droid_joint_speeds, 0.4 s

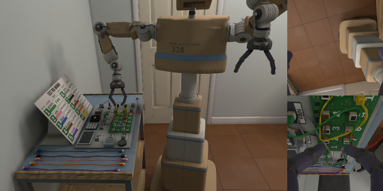R joints 47 99 -102 133 -9 -26 -8, 243 -408 116, 45 15 -88, -24 97 4, 26, tips 0 -22 146, 0 21 147. L joints 143 35 -122 104 -84 40 -122, 360 303 416, 0 0 -100, 0 -100 0, 126, tips 0 75 146, 0 -74 147. Torso joints 661. Base. Camera 1364 97 772, -86 -26 -45, -27 96 -5

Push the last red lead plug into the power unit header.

[0.20, -0.25, 0.80, -0.18, -2.13, 0.51, 0.95, 0.79, 0.000, 0.000, 0.000, 0.000, 0.000, 0.000, 0.00, 0.00, 0.00, 0.00, 0.00, 0.00, 0.00, 0.00, 0.000, 0.000, 0.000, 0.000, 0.000, 0.000, 0.000, 0.000, 0.000, 0.000]
